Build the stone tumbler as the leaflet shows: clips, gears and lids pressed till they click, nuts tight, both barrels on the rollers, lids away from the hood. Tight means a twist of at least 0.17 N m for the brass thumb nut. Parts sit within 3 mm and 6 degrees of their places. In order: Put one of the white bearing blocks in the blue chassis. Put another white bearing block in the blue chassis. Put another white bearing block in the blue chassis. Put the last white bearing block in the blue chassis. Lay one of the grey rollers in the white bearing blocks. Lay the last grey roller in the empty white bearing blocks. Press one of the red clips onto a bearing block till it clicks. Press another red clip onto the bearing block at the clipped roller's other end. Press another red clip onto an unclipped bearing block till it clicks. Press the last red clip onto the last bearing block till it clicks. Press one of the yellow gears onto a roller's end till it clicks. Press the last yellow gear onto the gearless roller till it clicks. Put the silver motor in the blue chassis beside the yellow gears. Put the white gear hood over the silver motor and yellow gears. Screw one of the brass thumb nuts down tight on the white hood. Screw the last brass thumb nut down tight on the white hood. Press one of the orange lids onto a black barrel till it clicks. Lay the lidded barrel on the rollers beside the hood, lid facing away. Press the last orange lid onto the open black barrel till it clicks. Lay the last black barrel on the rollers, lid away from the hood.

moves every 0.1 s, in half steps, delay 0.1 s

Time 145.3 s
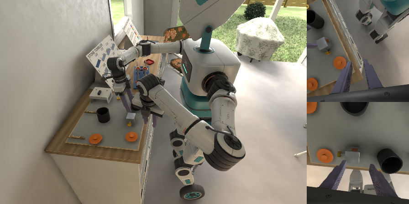C540 R470664427522597497514500599066e487606498 L498647379503598521590506458032e550599315

R496518482 L504500387482508504500
R498508496500498503500 L506500385480508502500
L504500387480510502500
L505502392482508504500
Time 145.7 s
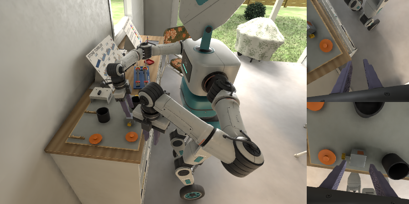C540 R470667425521598498510499599066e487607494 L500647354501600508587503451032e561601313

L504502407485506503500
L502500428488506503500
L501500460
hold
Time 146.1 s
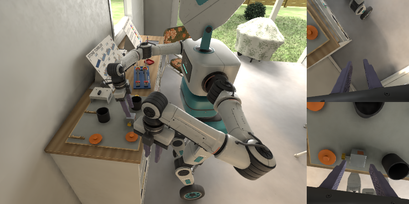C540 R469667425520598498510500599066e487606494 L500647339499600501585501447032e567603313

hold
L500500500498500499500
hold
hold
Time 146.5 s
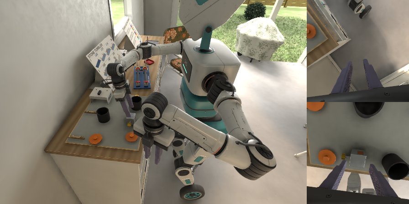C540 R469667425521598498510500599066e487606494 L500647339500600500585500447032e567603313

R500510500
R500524500
R501534498
R501536498
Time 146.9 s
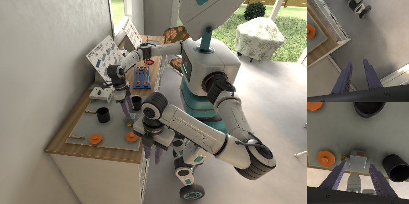C540 R470671425521598498511500599066e487609494 L500647339500600500585500447032e567603313

R503532500
R503524500
R500512500
R500504500
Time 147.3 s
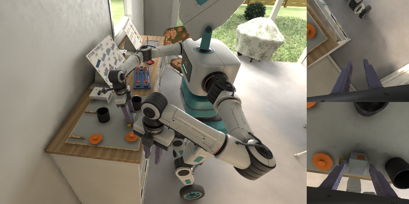C540 R470676425521598498510500599066e487611495 L500647339500600500585500447032e567603313

hold
R500500500500500500460
R500500500500500500460
R500500500500500500460
hold
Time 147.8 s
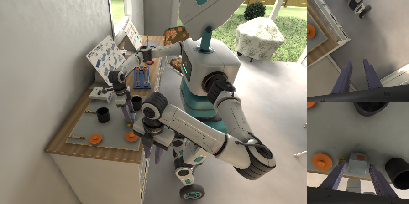C540 R470676425521598498510500599049e487612495 L500647339500600500585500447032e567603313

R500500500500500500460
R500500500500500500490
R500500500500500500490
R500500500499500502490
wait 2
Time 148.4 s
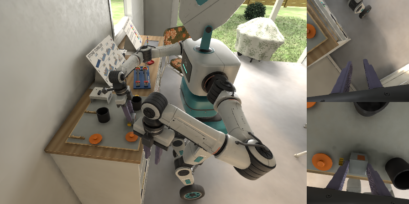C540 R470676425520598498510500599049e487611495 L500647339500600500585500447032e567603313

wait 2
R500482500
R500462503
R500440510498498499500 L500500500
R500430523
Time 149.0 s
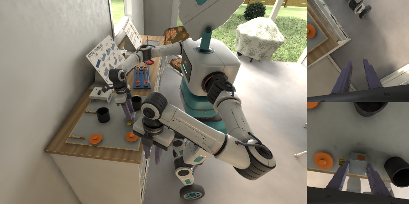C540 R470671426520598498510500599049e487608496 L500647339500600500585500447032e567603313

R502432547
R504440569500498500500
R505452588501496498500
R505460598501496498500e501472587
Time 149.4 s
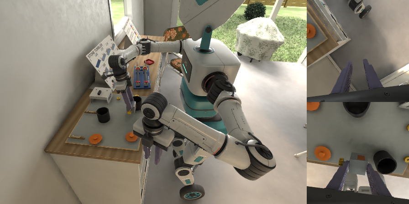C540 R471658437520598497509501600049e485602510 L500647339500600500585500447032e567603313

R504468602e510468599
R506474606501496498500e517476599
R506480606e523476594
R506482606501496498500e530474592
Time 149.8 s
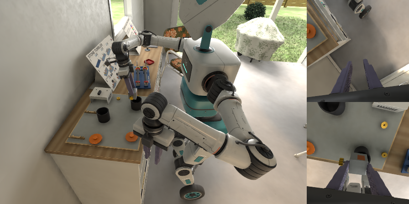C540 R472651460520598498506500600049e489596531 L500647339500600500585500447032e567602313

R506484606e534486587
R505486608501496498500e537496582
R505490608e543496579
R505490608501496498500e551484578
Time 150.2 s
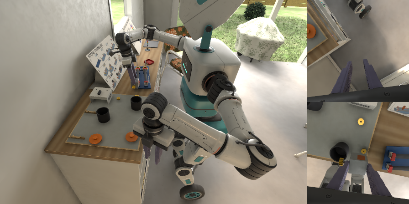C540 R473648483520598499504500600049e497594551 L500647339500600500585500447032e567602313

R505490608e555486573
R506490606500498500500e552498563
R506494606500496500500e555506560
R505494608
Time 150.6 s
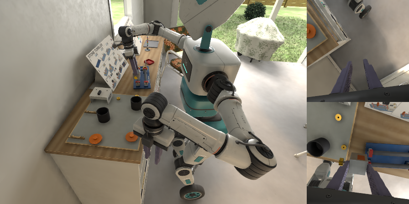C540 R474647507520598499501501600049e510594566 L500647339500600500585500447032e567602313

R505496608503496500500
R503496606
R505498605501498498500
R506498606501496498500
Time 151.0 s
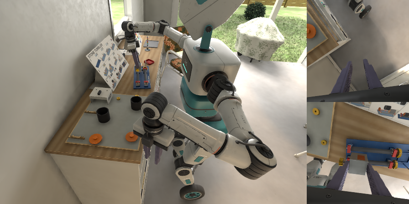C540 R475646531520598500499500600049e521596576 L500647339500600500585500447032e567602313

R505500608
R506502606500498500500
R506504606500496500500
R505506605
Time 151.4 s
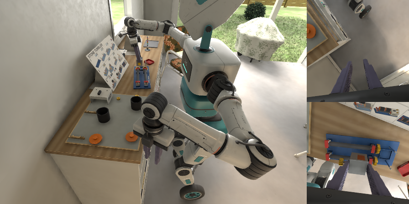C540 R476647554521598500496501600049e531599581 L500647339500600500585500447032e567602313

R504510602502496501500
R504516596
R504526576
R501536551503498500500
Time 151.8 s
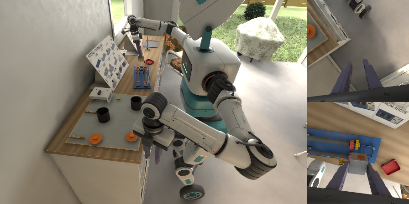C540 R477650576521598500494501600049e537601584 L500647339500600500585500447032e567602313

R499546527
R498550509
R500544500500500500500
R500532497
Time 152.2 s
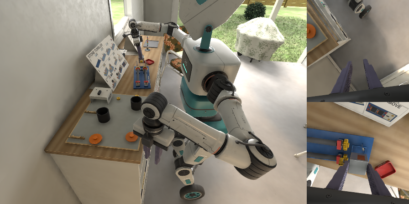C540 R477661581521598502493500600049e538603584 L500647339500600500585500447032e567602313

R500516497
R500504500
hold
hold
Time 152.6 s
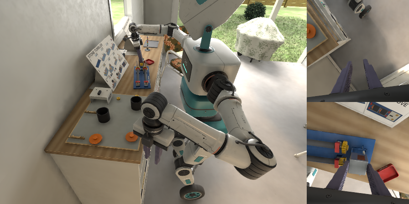C540 R477665581521598502493500600049e538603584 L500647339500600500585500447032e567602313

hold
R500498500
R500502500
R500508500499502502500e504494501 Le499500502
R498512499
R498518499
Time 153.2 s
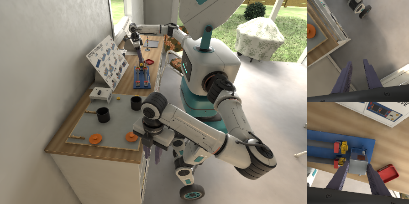C540 R477666581520598501494500600049e538603584 L500647339500600500585500447032e567602313

R501524498
R500526500
R500526500
R500524500
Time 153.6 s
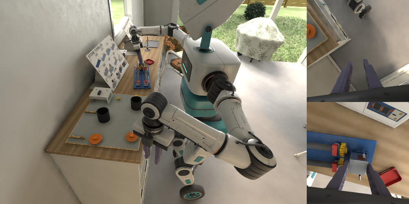C540 R477672581520598501494500600049e538604584 L500647339500600500585500447032e567602313

R501518498
R500508500
hold
hold
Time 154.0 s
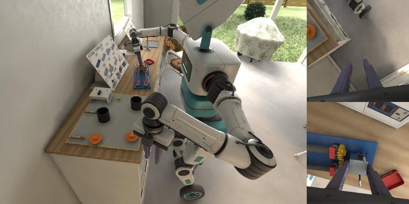C540 R477675581520598501494500600049e538604584 L500647339500600500585500447032e567602313

hold
R500502500500500503510
hold
hold
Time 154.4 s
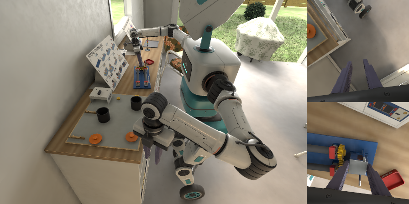C540 R477675581519598502494500600056e539604584 L500647339500600500585500447032e567602313

R500502500
R500492500
R500478500
R498460499
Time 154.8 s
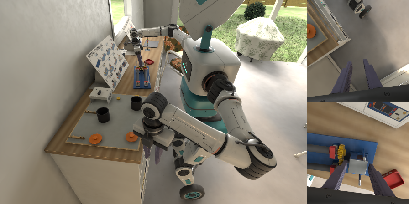C540 R477672581519598501494500600059e539604584 L500647339500600500585500447032e567602313

R498444496
R493436489
R485434481
R477444474
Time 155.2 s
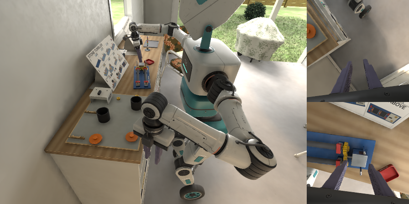C540 R474658578519598501494500600059e537602584 L500647339500600500585500447032e567602313

R474460472
R482478478
R493492489
hold
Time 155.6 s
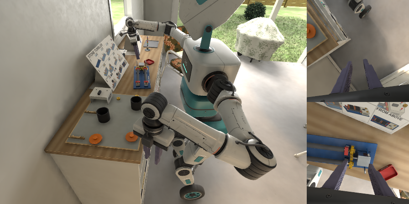C540 R471654575519598501494500600059e532600582 L500647339500600500585500447032e567602313

hold
B500500501
B500500509
B500500524
R498500499 L501500498 B500500541
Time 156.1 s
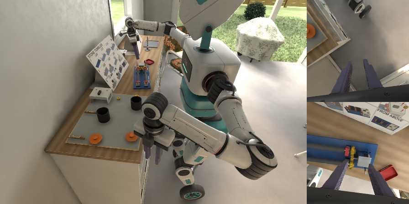C540 R469654573519598501492500600059e528600580 L503647338500600500586500449032e571602312

R497498498 B500500554
R497498498501500498500 L501500498 B500500562
L503500500 B500500566
B500500566
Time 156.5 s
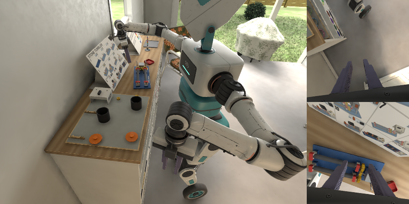C540 R447654548519598506473500596059e504600568 L527647325500600500594500467032e597602313

B500500561
B500500551
B500500537
R502502501 L497500500 B500500521
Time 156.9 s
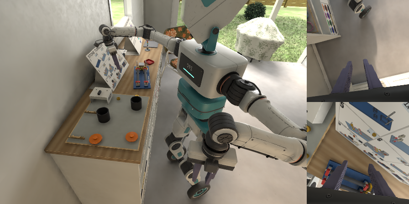C540 R433654526518598509458500591059e487600555 L547647318500600500598500482032e619602318

hold
R500500503 L496500502
R500500503
L500500500
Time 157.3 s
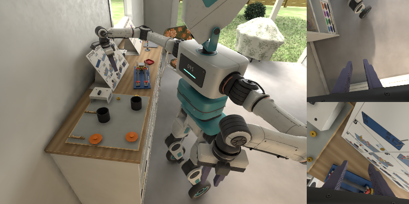C540 R433654525518598509457500590059e486600554 L548647318500600500599500483032e620602318

hold
hold
hold
R495500484499492502500
R489500466496484502493
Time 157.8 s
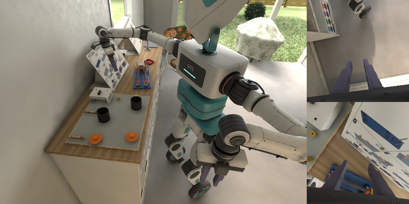C540 R433654525518598509457500590059e486600554 L548647318500600500599500483032e620602318

R481500450496476502500
R477500439495470504500
R476502433495468504500
R476502433495468504492
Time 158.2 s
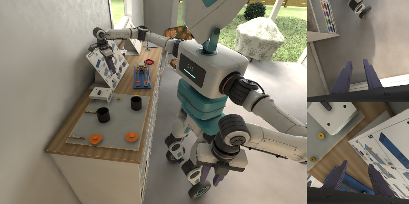C540 R428654513514599509440502580052e480599547 L548647318500600500599500483032e620602318

R476502433494468505500
R478502434494468505500
R478502434494468505500
R476502433495468504492
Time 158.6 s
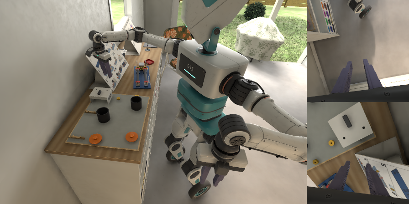C540 R423655498509599507422502562045e475599539 L548647318500600500599500483032e620602318

R476504433495468504500
R476506433494466505500
R478508434494468505500
R478510437494468505494
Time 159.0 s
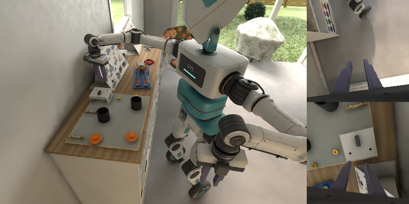C540 R418656484505600505409502541037e470599529 L548647318500600500599500483032e620602318

R482518448494468505500
R487526462495470504500
R492528478495474504500
R496526492495480504500
